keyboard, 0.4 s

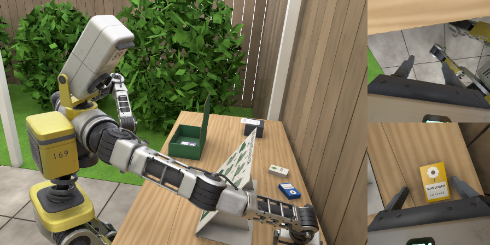R 398 727 688, 18 90 39, 94 -5 -34, 110. L -216 696 1093, 0 100 0, -51 0 -86, 70. Base. Camera 749, 2 39 92, 100 -5 0

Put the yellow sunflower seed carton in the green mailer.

R> d1 f2 x40
